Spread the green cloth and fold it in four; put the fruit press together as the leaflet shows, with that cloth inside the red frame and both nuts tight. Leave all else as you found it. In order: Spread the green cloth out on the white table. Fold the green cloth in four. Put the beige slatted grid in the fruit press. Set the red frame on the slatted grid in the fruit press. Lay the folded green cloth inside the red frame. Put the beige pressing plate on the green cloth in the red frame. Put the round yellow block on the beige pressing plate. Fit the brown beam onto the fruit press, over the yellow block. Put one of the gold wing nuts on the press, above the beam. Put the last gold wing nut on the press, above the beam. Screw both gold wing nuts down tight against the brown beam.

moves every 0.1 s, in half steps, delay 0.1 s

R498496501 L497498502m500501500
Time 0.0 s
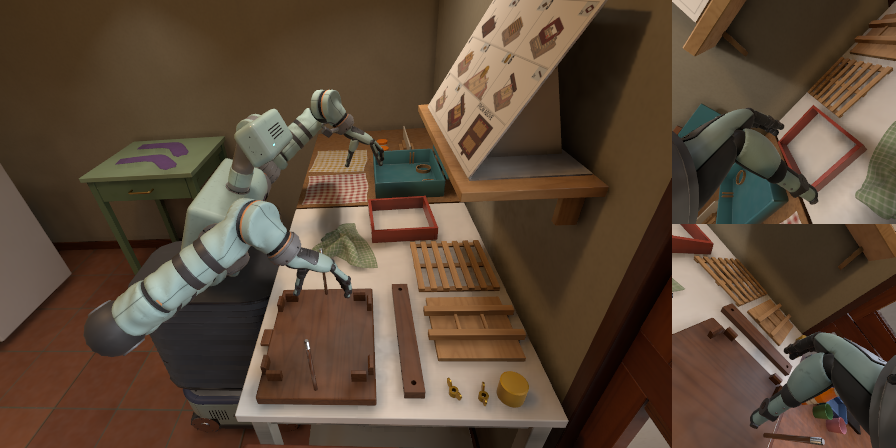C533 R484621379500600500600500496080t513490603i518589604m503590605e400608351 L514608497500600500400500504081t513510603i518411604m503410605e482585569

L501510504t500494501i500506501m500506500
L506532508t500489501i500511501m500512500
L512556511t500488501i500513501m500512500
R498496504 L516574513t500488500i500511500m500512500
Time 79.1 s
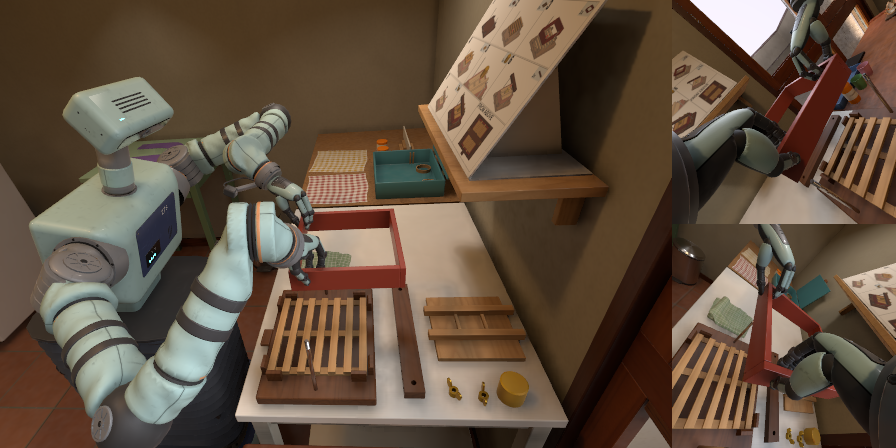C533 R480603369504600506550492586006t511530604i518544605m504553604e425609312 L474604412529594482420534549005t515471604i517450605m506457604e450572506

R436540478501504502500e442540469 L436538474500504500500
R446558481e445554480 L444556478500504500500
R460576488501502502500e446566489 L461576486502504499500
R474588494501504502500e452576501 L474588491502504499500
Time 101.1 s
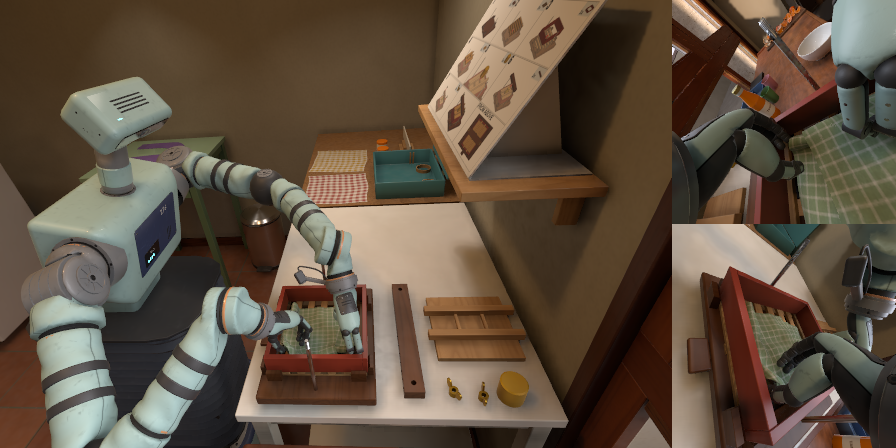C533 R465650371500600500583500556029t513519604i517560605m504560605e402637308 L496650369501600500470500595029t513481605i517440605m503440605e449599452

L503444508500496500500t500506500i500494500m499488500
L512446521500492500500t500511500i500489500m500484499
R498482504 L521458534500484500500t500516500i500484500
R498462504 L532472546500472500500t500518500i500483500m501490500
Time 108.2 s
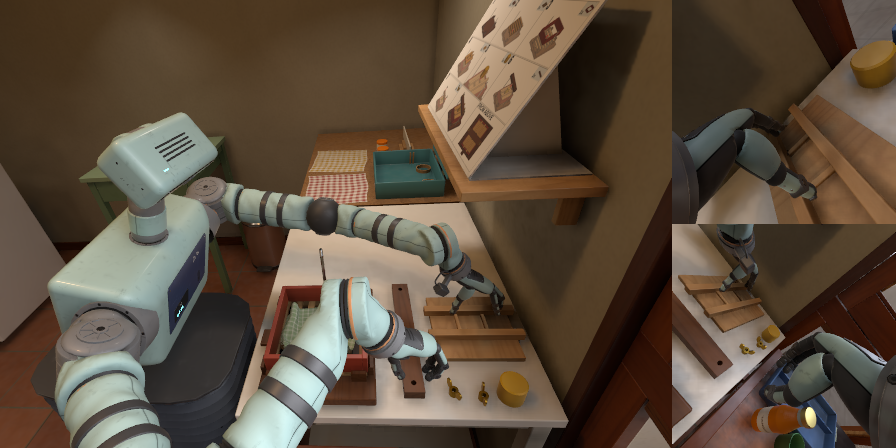C533 R523627336500600501600500509028t513519604i517559605m504560605e452599277 L567653389499600500400499506081t513508604i518414605m503413605e484613436

hold
hold
hold
L495518503501500497500
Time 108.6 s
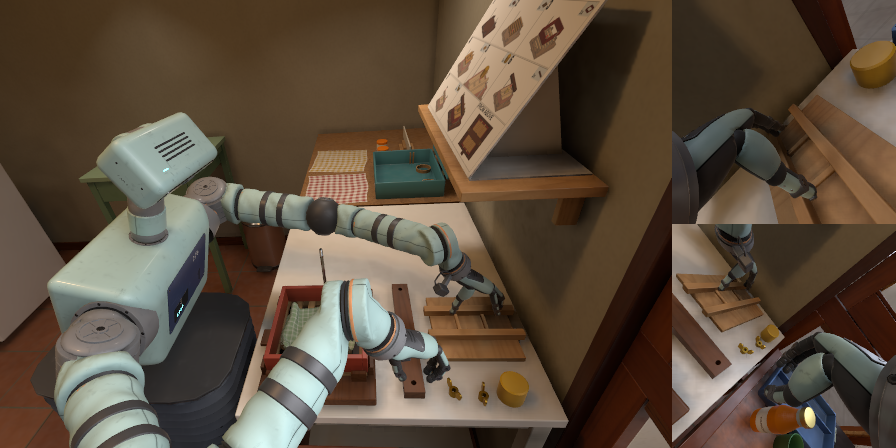C533 R523627335500600500600500509028t513519604i517559605m504560605e452599277 L567653389499600500400499506081t513508604i518414605m503413605e484613436

L492538503
L492540503
L495530503
L495516503
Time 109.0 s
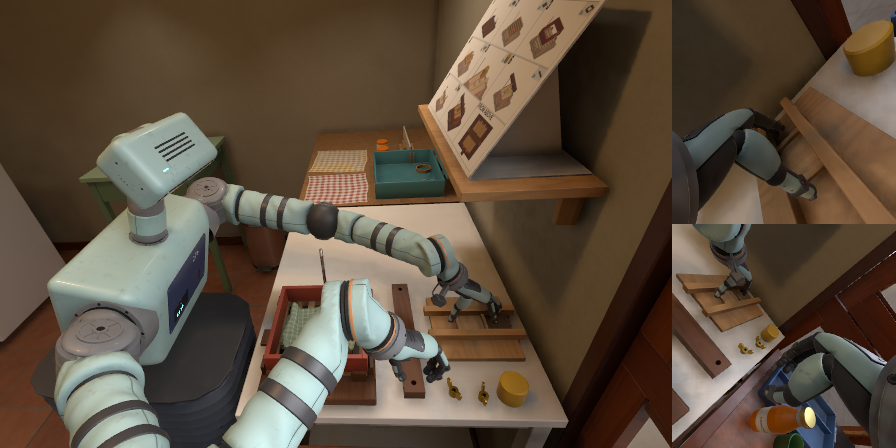C533 R523627336500600500600500509028t513519604i517559605m504560605e452599277 L566660389500600500400500506081t513508604i518414605m503413605e483617437

hold
hold
Lt500495501i500502500m500503500
L495500503t500489501i500507500m500509500
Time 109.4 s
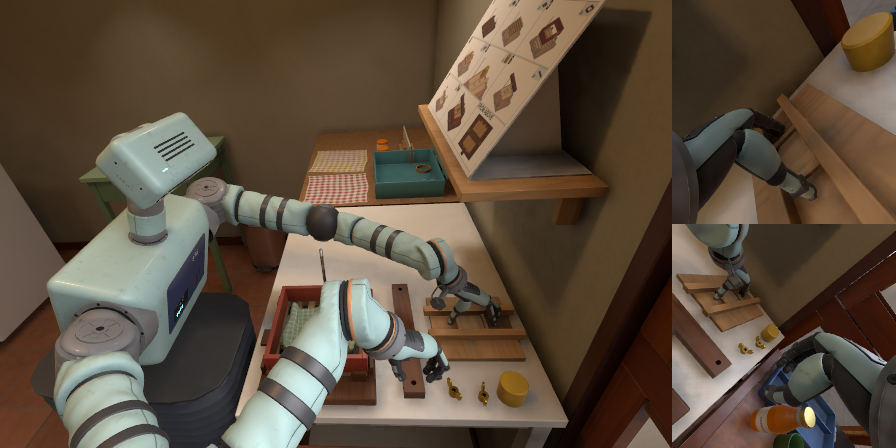C533 R523627335500600500600500509028t513519604i517559605m504560605e452599277 L566662389501600500400501506081t513508604i518414605m503413605e483618436

Lt500486500i500511500m500512500
Lt500489500i500511500m500513501
Lt500503500i500509500m500512501
L495500503498498501500t500490501i500505501m500502501
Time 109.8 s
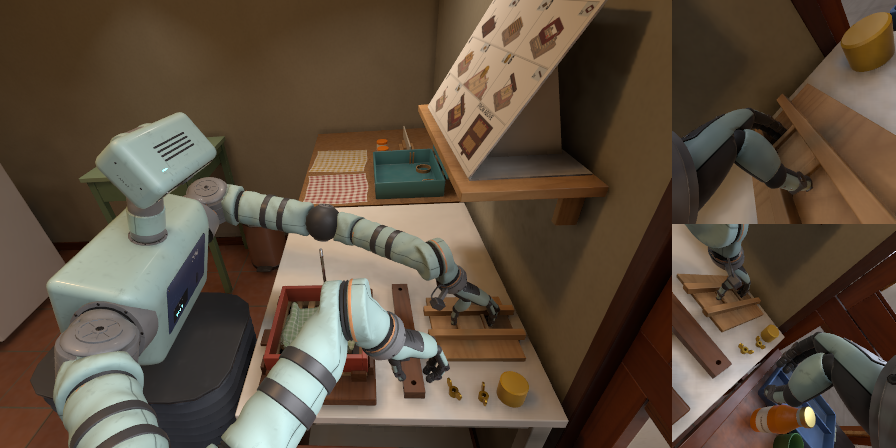C533 R522627336500600500600500509028t513519604i517559605m504560605e452599277 L566662389501600500400501506066t513500604i518423605m503421605e483618437

L494500502t501476500i500511501m500504500
Lt502465497i500515500m500505500
Lt502468497i499517499m500507500
Li499520499m500508500
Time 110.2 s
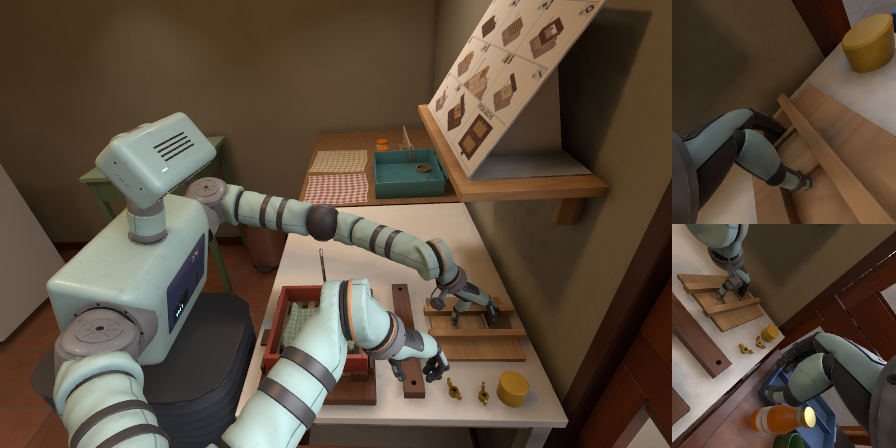C533 R522627336500600500600500509028t513519604i517559605m504560605e452599277 L566662389501600500400501506063t513498605i518423606m503422605e483618437

hold
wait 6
L495480503
L492460503
L475444503
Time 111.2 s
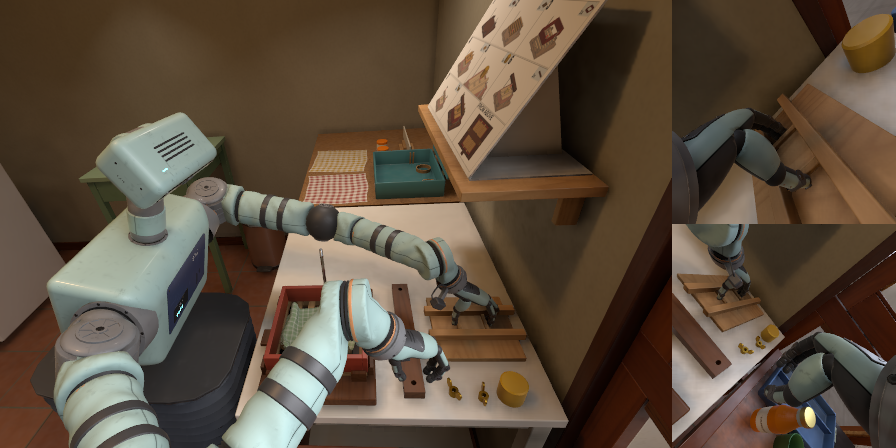C533 R523628335500600500600500509028t513519604i517559605m504560605e452599277 L566661389500600500400500506063t513497605i518423606m503422605e483618437

L454438500
L432436500e506492547
L417434499e504490551
L411434498e502490542
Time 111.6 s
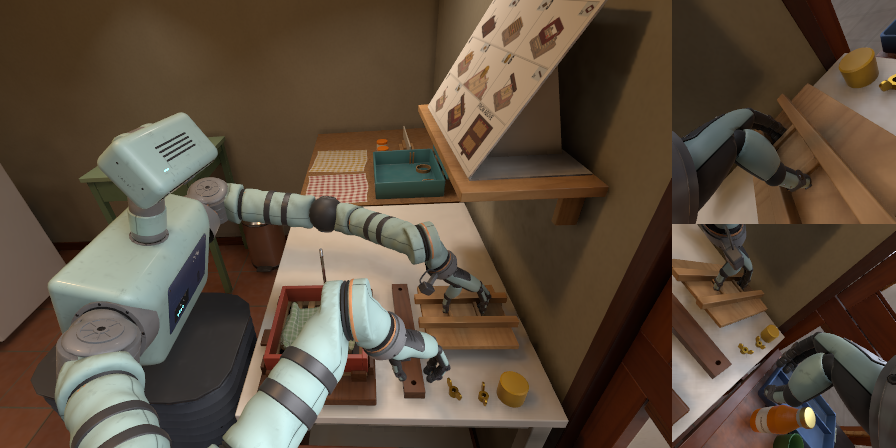C533 R523627336500600500600500509028t513519604i517559605m504560605e451599277 L558649388501600500400501505063t513497605i518423606m503422606e485616446

L410436496e502486530
L407438496e501480523
L403442496e502474520
L400452496
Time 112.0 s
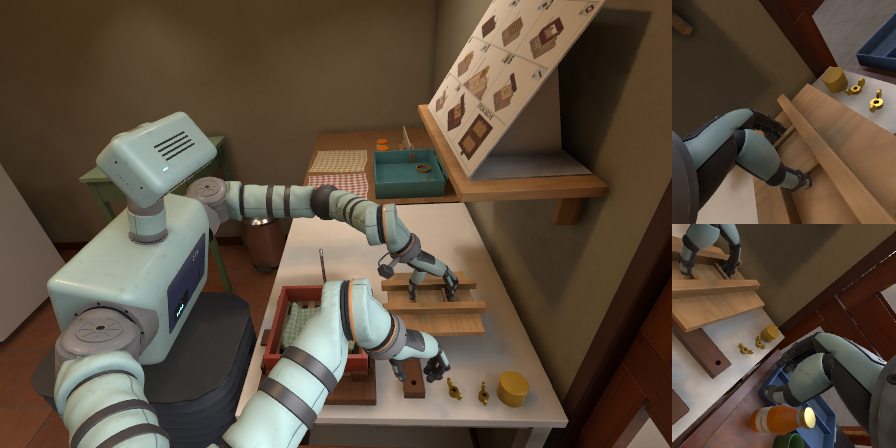C533 R523627335500600500600500509028t513519604i517559605m504560605e451599277 L538636387501600499400501505063t513497605i518423606m503422606e485613455

L397460495
L395472495
L392484494
L389496494
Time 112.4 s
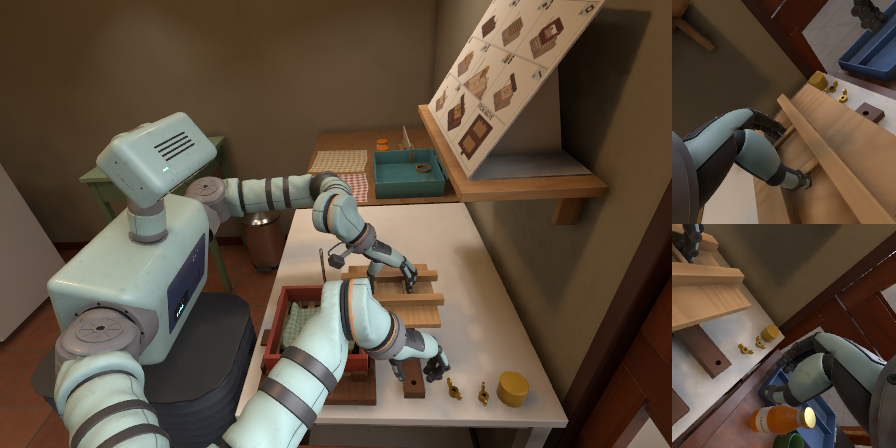C533 R523627336500600500600500509028t513519604i517559605m504560605e451599277 L516628386501600499400502506063t513497605i518423606m503422606e485605459

L390506496e498460494
L396512497e497464485
L403514496e497462478
L423514497e498472480
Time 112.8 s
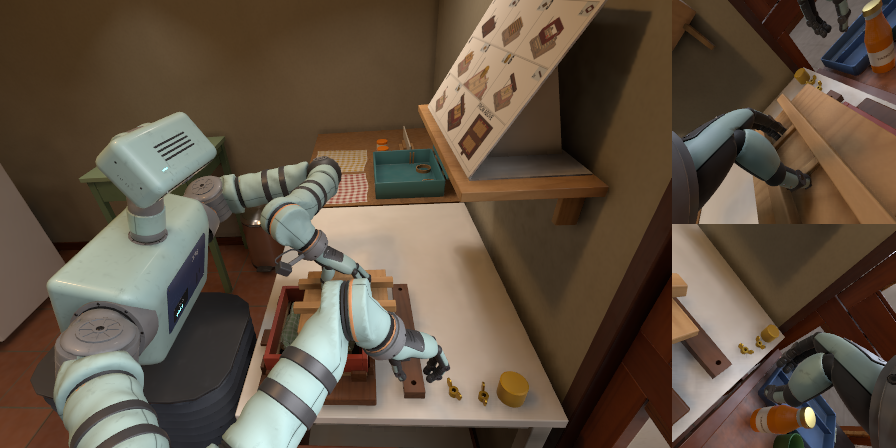C533 R523627336500600500600500509028t513519604i517559605m504560605e451599277 L493630384501600499400501506063t513497605i518423606m503422606e485595459

L443518498e500488483
L468520500501500502500
L488522501
L496512501
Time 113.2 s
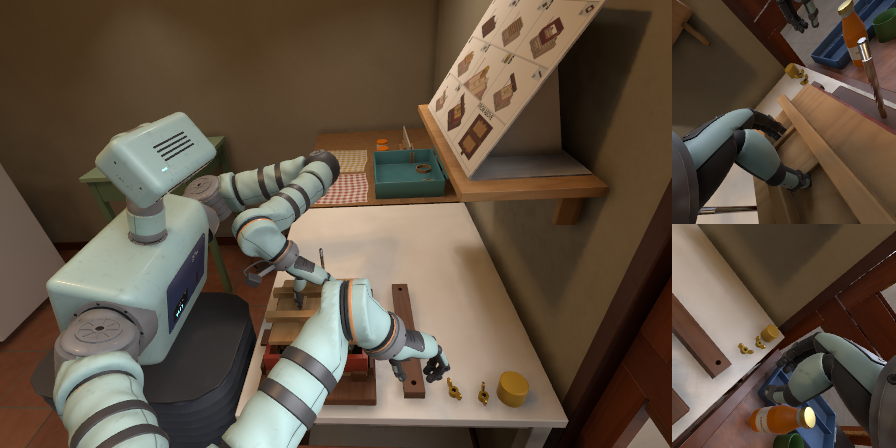C533 R523627335500600500600500509028t513519604i517559605m504560605e452599277 L481635384501600500400501506063t513497605i518423606m503422606e484590454

hold
hold
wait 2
L499496503
hold
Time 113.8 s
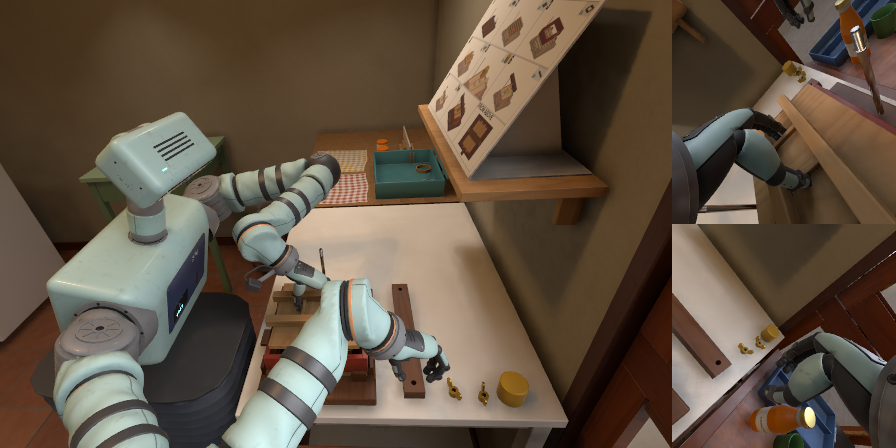C533 R523627335500600500600500509028t513519604i517559605m504560605e452599277 L480637383500600500400500506063t513497605i518423606m503422606e485591454

hold
L498494501
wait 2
R483490521500502500500t500497500i500504500m500503500 L497476507
R467486544500504500500 L499454513
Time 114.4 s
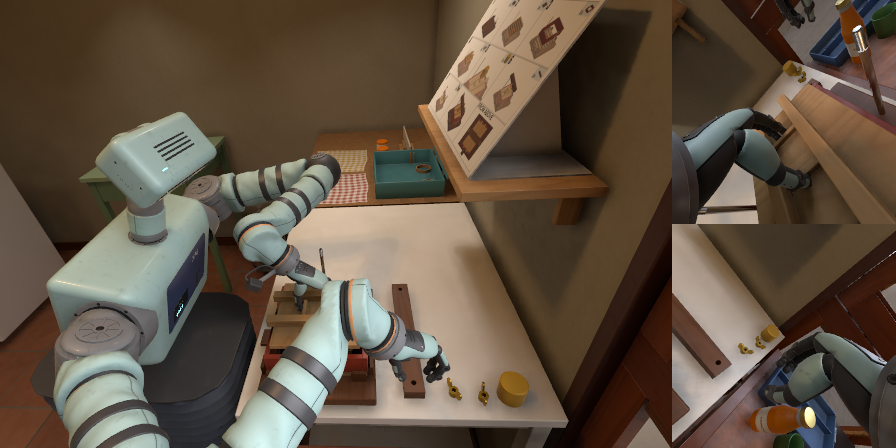C533 R523627335500600500600500509028t513519604i517559605m504560605e452599277 L481637383500600500400500506063t513497605i518423606m503422606e485592454

R452488565500504500500 L501432519e490466521
R442496579498504501500 L501414523e487458531
R440504585498506501500 L503404529
R438510586500508500500 L506400537
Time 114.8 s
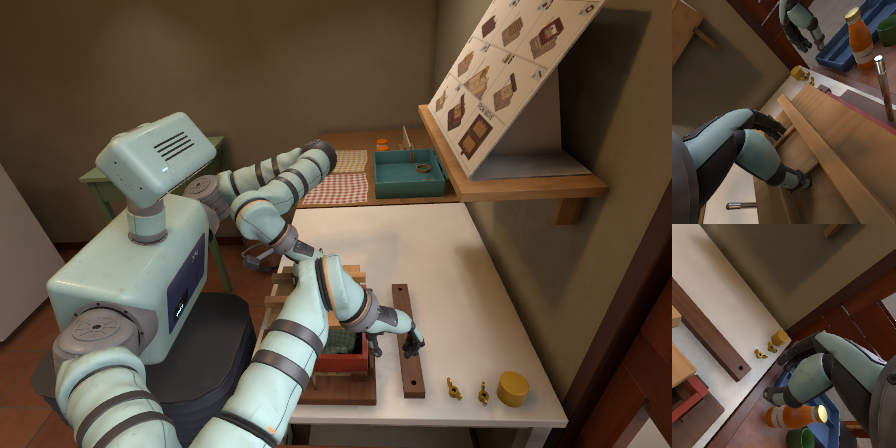C533 R513626348500600500600500506034t513516604i517563605m504563605e455595281 L481624387500600500400500506063t513497605i518423606m503422606e482583459

R436514588501506502500 L509414552e467450562
R435514589501506502500 L512434567e469474575
R435514589500506500500 L516458584e472504587
R436516588500506500500 L518480597e472528597
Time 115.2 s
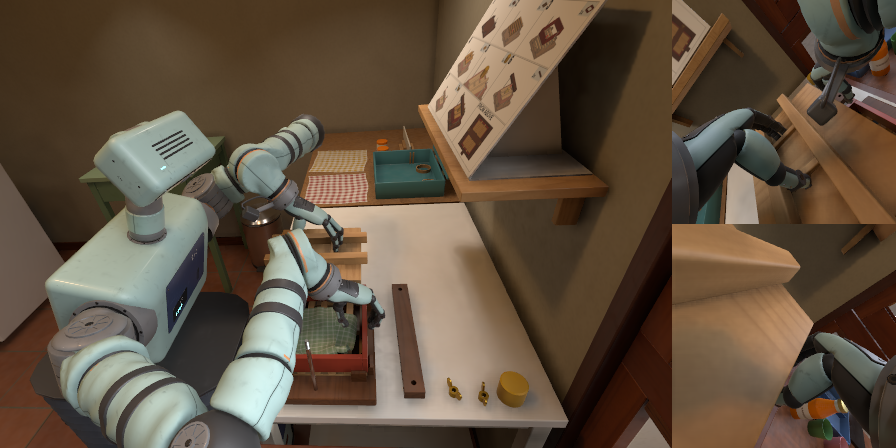C533 R497631370500600500600500500034t513516604i517563605m504563606e467589298 L484605400500600500400500506063t513497605i518423606m503422606e474573477

R436512588501506502500 L520496603e469546599
R435518586501506502500 L520514603
R445518575500506500500 L520518603
R455518558501506502500 L520516600
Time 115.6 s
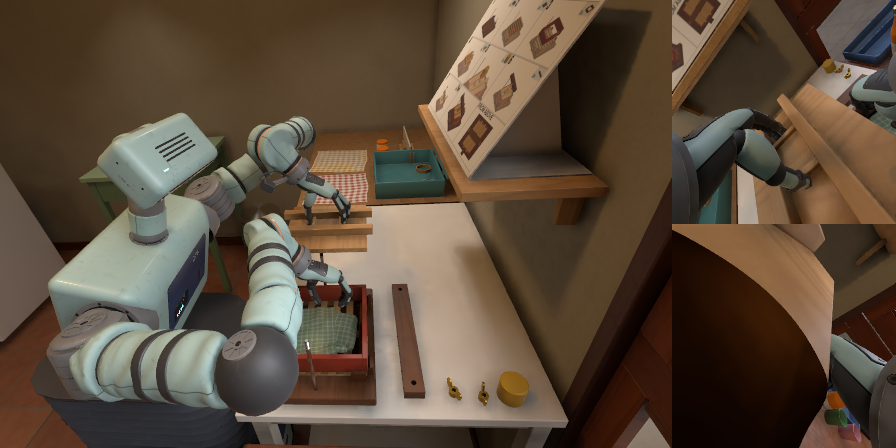C533 R486634387500600499600500496034t513516604i517563605m504563606e472583314 L488606420500600499400500506063t513497605i518423606m503422606e467580494

R471524532 L518514590
R488526511e508514512 L513512576e448546555
R494516499e507524503 L510508554
L508504536
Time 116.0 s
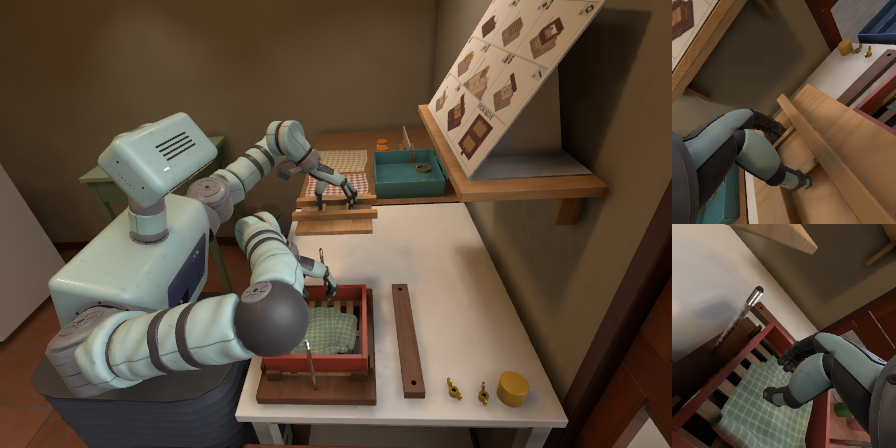C533 R479640395499600500600501493034t513516604i517563605m504563606e474581326 L493610441501600499400501506063t513497605i518423606m503422606e453590511

L502500518
hold
hold
R499498498
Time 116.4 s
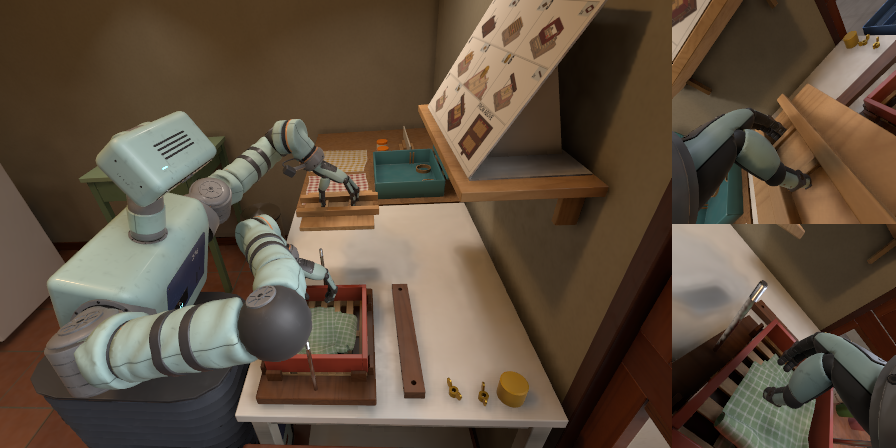C533 R479641395499600500600501494034t513516604i517563605m504563606e475583326 L494611446500600500400500506063t513497605i518423606m503422606e449592515

hold
hold
R498496497 L498494497
L498494494
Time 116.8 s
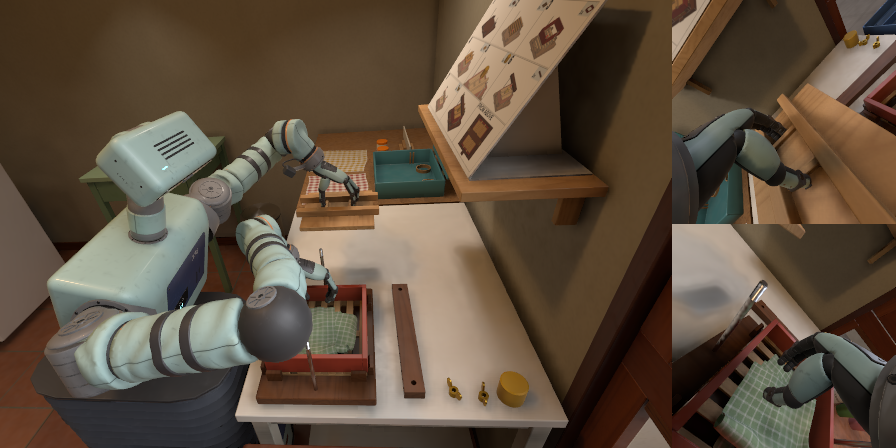C533 R479641395499600500600501494034t513516604i517563605m504563606e475583326 L494611446500600500400500506063t513497605i518423606m503422606e449592515

hold
R498498497
hold
hold
R496520498
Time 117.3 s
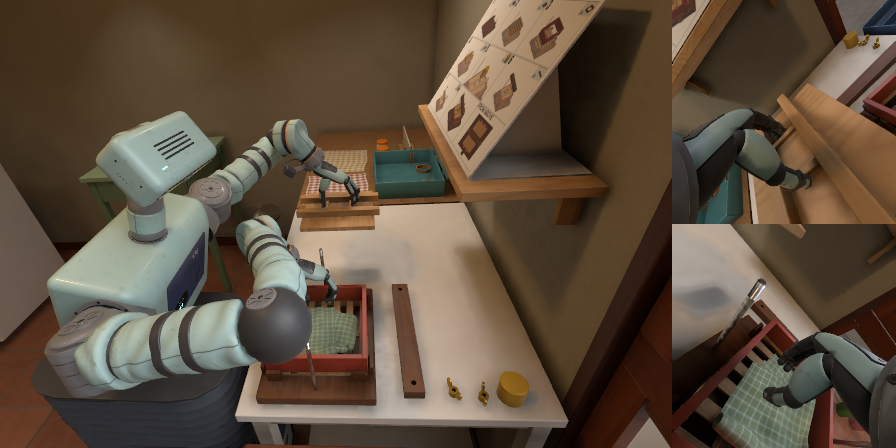C533 R479641395499600500600501494034t513516604i517563605m504563606e475583325 L494611446500600500400500506063t513497605i518423606m503422606e449592514

R496542498501500497500
R496546498
R496538498
R499530498e508540497
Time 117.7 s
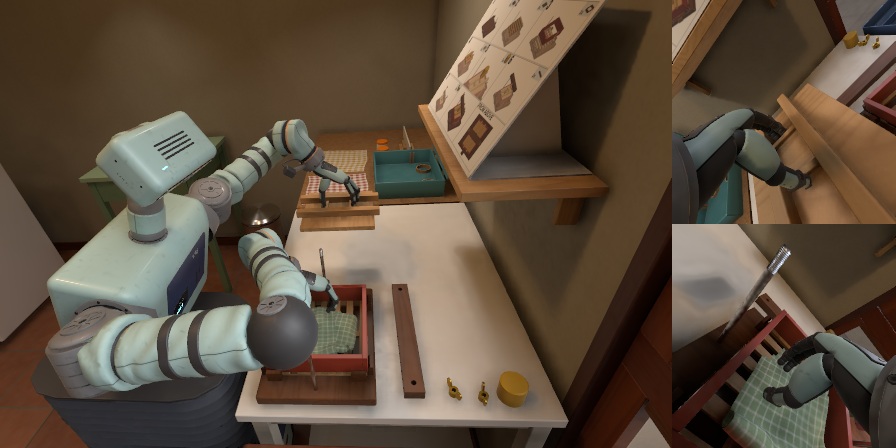C533 R479650395500600500600500494034t513516604i517563605m504563605e476588327 L494611446500600500400500506063t513497605i518423606m503422606e449592514

R503520498
R511508495
R520500494
R523500494
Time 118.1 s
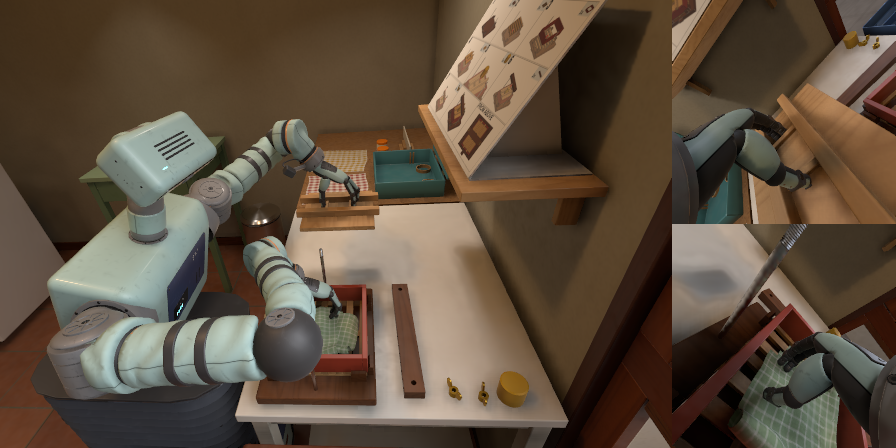C533 R481654394500600500600500494034t513515604i517563605m504562605e477593326 L494611446501600500400501506063t513497605i518423606m503422606e449592514

R523498494i501500500m500502500
R520496494
R518488495t500500501
R511468498
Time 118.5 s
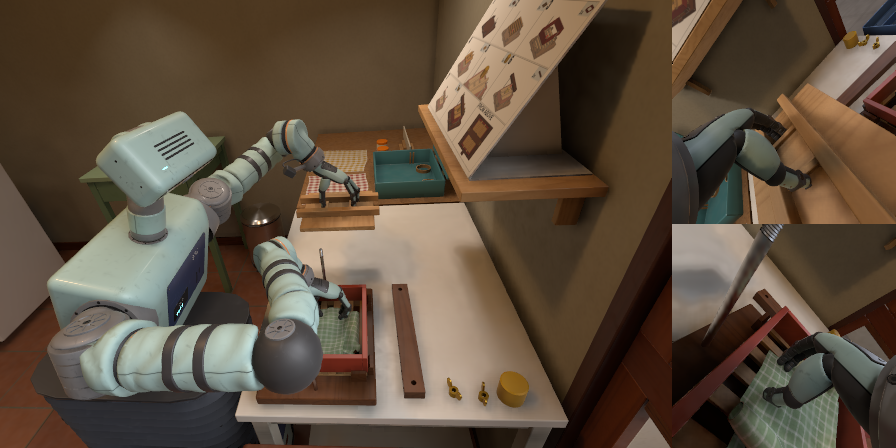C533 R486653393500600500600500494035t513515604i518563605m504563605e477595323 L494611446500600500400500506063t513497605i518423606m503422606e449592514

R501450497
R496444498
R494450499m500499500
R497468499t500500499
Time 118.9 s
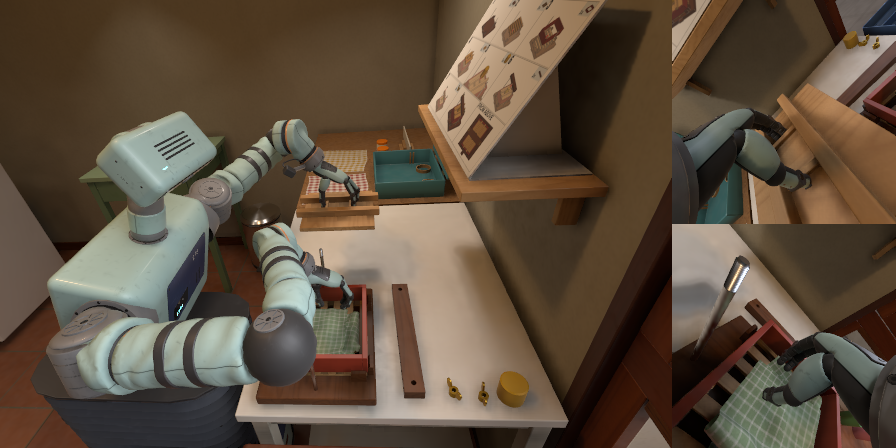C533 R487644393500600500600500494035t513515605i518563605m504564605e476589322 L494611446501600500400501506063t513497605i518423606m503422606e449592514

hold
hold
hold
R484520499
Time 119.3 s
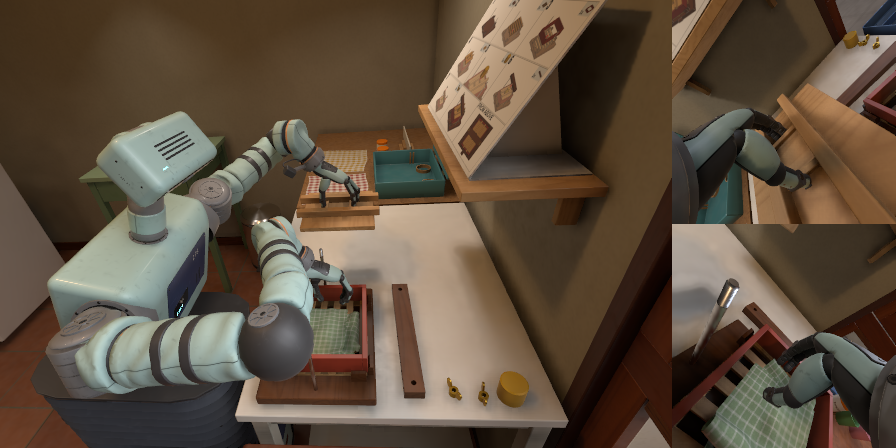C533 R487641393500600500600500494035t513515604i518563605m504563605e475586322 L494611446500600500400500506063t513497605i518423606m503422606e449592514

R470540499e509532506
R470542499
R477538499
R489528498
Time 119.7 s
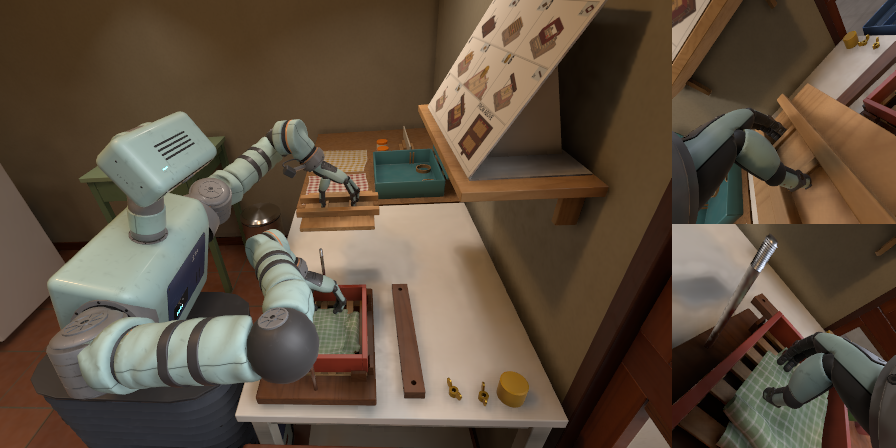C533 R483650393500600500600500494035t513515604i518563605m504563605e476590324 L494611446500600500400500506063t513497605i518423606m503422606e449592514

R502518496
R513508494
R520500491
R524496489i499500500
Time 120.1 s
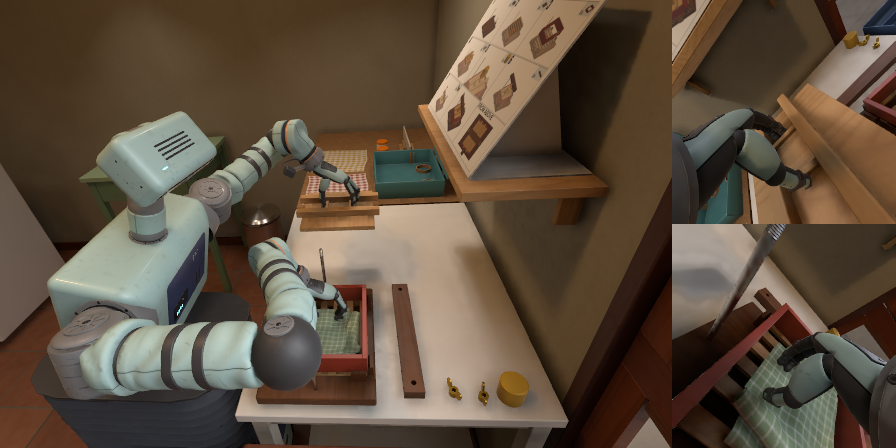C533 R484654393500600500600500494035t513515604i518563605m504563605e477594323 L494611446500600500400500506063t513497605i518423606m503422606e449592514

R522492490m500501500
R513472494
R501452497
R496442498
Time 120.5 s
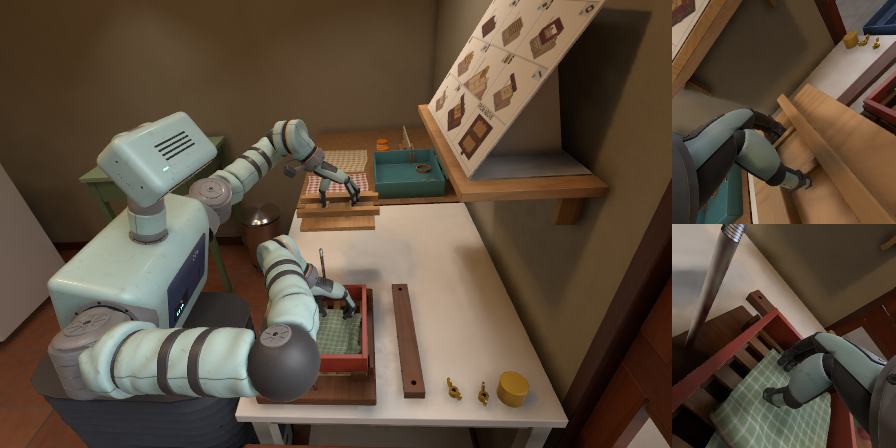C533 R489650391500600500600500494035t513515604i517563605m504563605e476594320 L494611445500600500400500506063t513497605i518423606m503422606e449592514

R496444498e494476495
R497466499e498492497
R499488498e500502500 L498496497
R499496498e501502497
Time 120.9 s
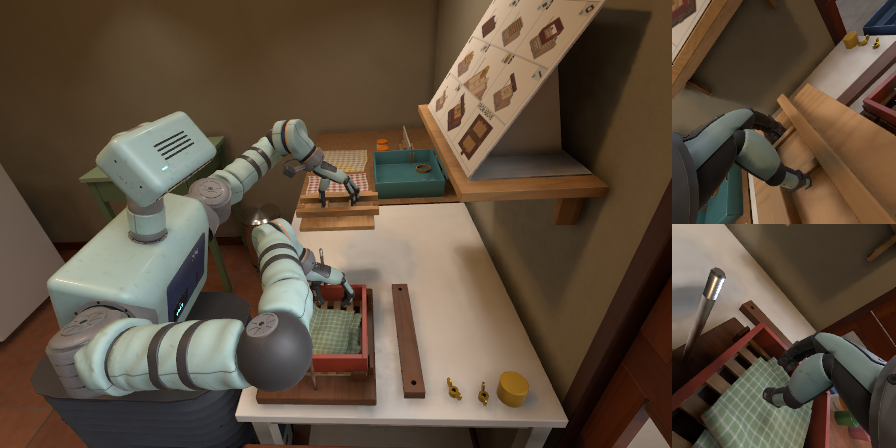C533 R488641391500600500600500494035t513515604i517563605m504564605e475588319 L494611446500600500400500506063t513497605i518423606m503422606e449592514

hold
hold
R518490488500502500500t500497500i500504500m500503500
R542482473500506500500t500491500i500509500m500509500
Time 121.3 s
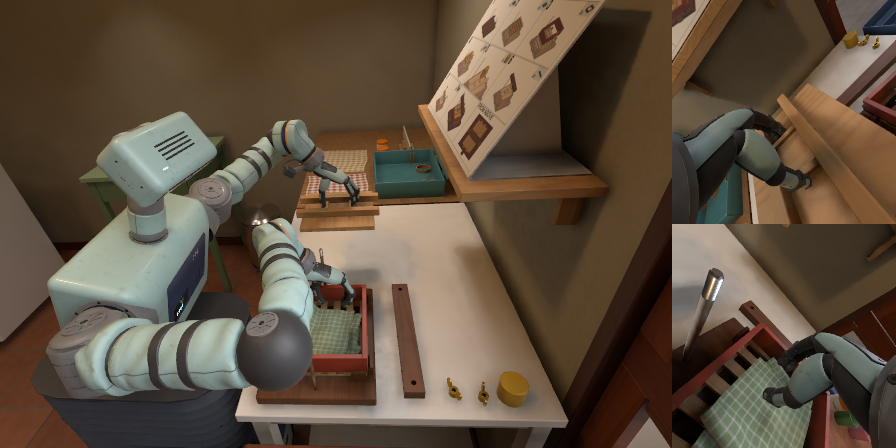C533 R489641391500600500600500494035t513515604i517563605m504564605e475587319 L494611446500600500400500506063t513497605i518423606m503422606e449592514

R563478461500510500500t500486500i500514500m500514500
R579476456500512500500t500488500i500512500m500512500
R586478453500512500500
R587482450502512499500 L498494497
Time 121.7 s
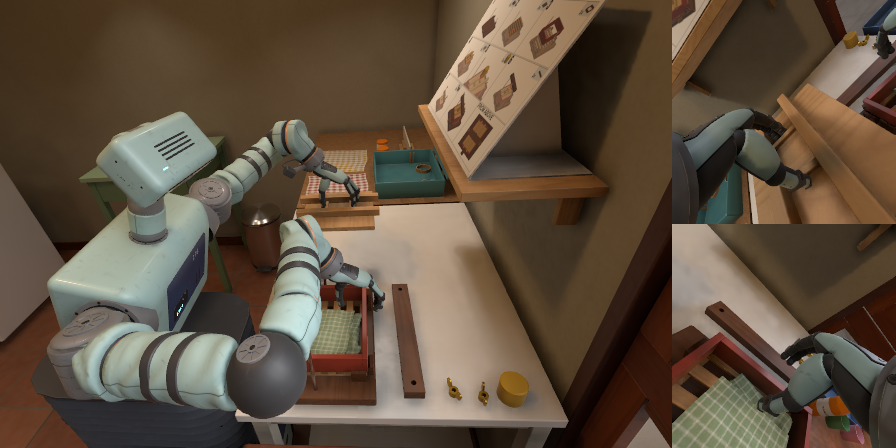C533 R505637383499600500599501486062t512502604i517577605m503577605e473588312 L494611445500600500400500506063t513497605i518423606m503422606e449592514

R589486449501514497500e500528486 L498494480
R590490448499516498500e503530493 L500492458
R590496448499516498500 L503492434
R591498449501514497500 L506492413
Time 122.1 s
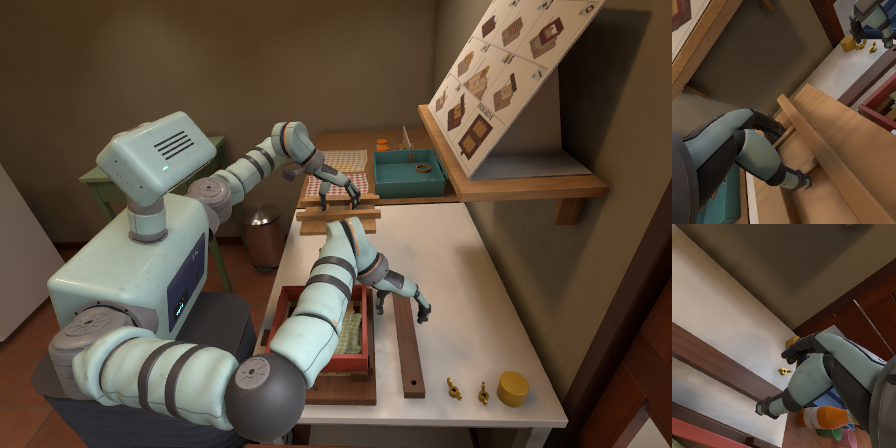C533 R525634372499600500597501475065t512500604i517578605m503579605e473593308 L495611439500600500400500505063t513497605i518423606m503422606e454592511

R591500449501514497500 L507490398
R589502449501514497500 L506488392e576484399
R587506450501514497500 L506488389499502498500
R588510452501514497500 L503492388499502498500
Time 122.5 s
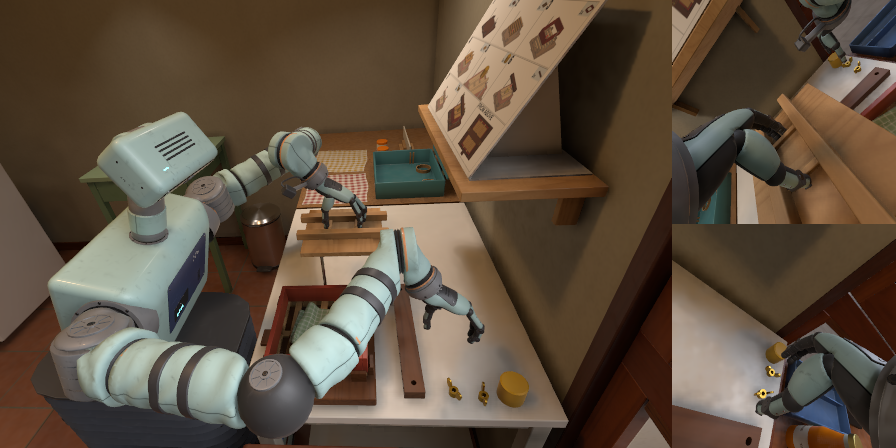C533 R546635361499600500594501465066t512500604i517578605m503579605e474597311 L497610417500600501400500506063t513497605i518423606m503422606e471587493

R589518453498514497500 L497500390
R583524458498512497500 L490510398e534498401
R561522468499510496500 L482518425499502498500e524510425
R540518480499506496500 L477522453
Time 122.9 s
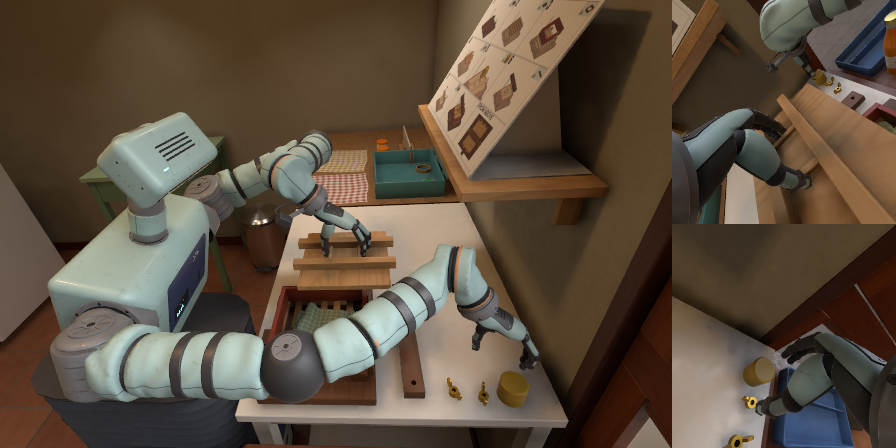C533 R565640351498600500590502456066t512500604i517578605m503579605e477601324 L497612394501600501400501506063t513497605i518423606m503422606e480582470

R531516488501506497500 L475520467
R519520489e496506607 L465532471
R503526493498502497500e494514562 L449554475
R493520497e498516521 L442564479t503470497i499521499m500508499
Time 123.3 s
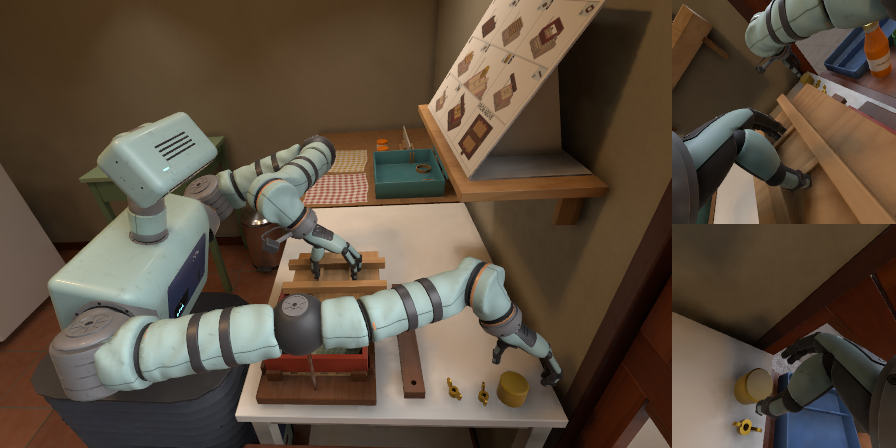C533 R572646347499600501588501452066t512500604i517578605m503579605e478602342 L490620386501600501400501507063t513497605i518423606m503422606e482582461

R492508498 L447560483500500500500
R490500500499500498500 L463550489
R488498501 L481540496e509536489
L493524500
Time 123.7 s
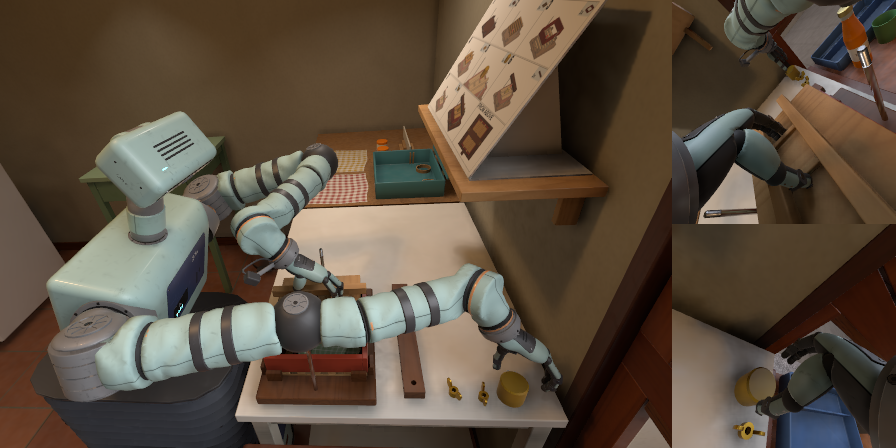C533 R573648347500600500588500452066t512500604i517578605m503579605e477604345 L481634383502600501400502507062t514498605i517423606m503423605e483585454

hold
hold
hold
Lt500470496m501508499
hold
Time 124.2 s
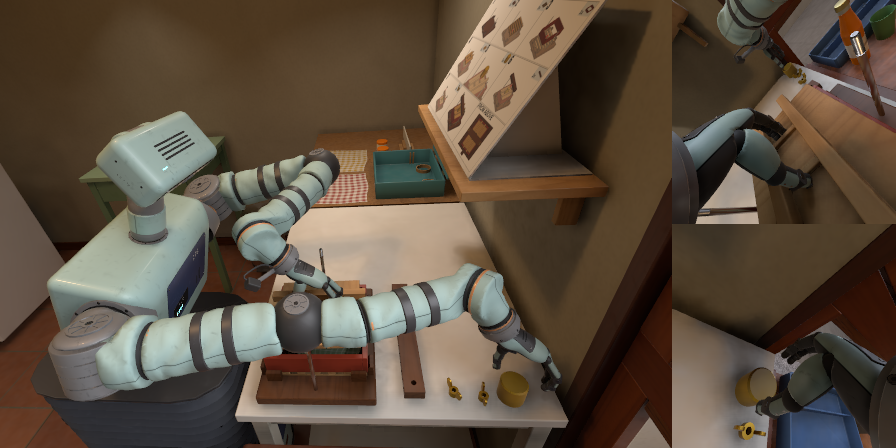C533 R573648347500600500588500452066t512500604i517578605m503579605e477604345 L481636383501600501400501507062t514498605i517423606m503423605e484589453

R489494502
L497494502
L497494502
hold
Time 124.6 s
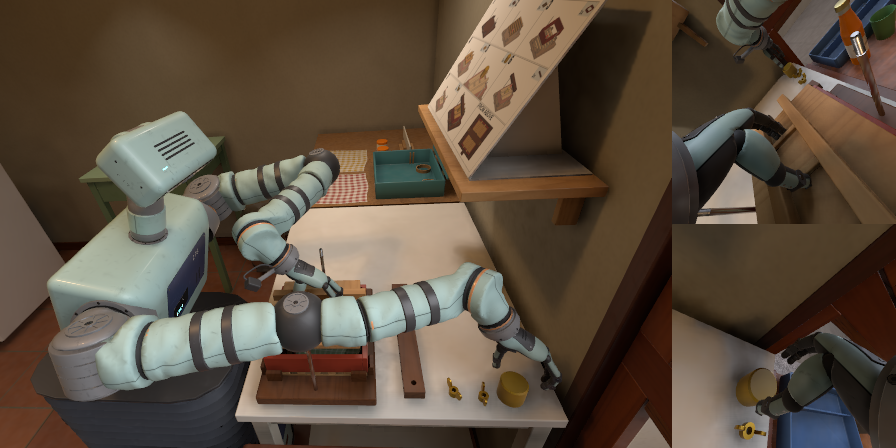C533 R573648347500600500588500452066t512500604i517578605m503579605e477604345 L481636383501600501400501507062t513497605i517423606m504422605e484588453

hold
L498500501
L498506501497500499500
L497508502
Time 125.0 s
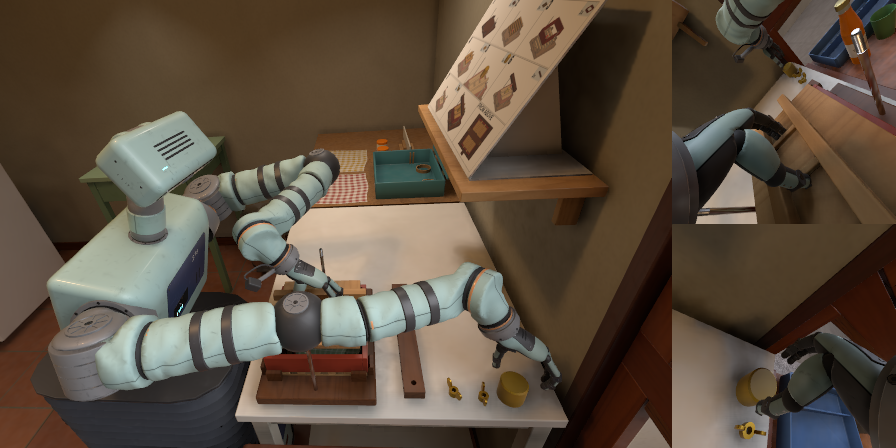C533 R573648347500600500588500452066t512500604i517578605m503579605e477604345 L481637383501600500400501507062t513497605i517423606m504422605e484589454

L497508502497500499500
L496510501
L497514499
L497514499
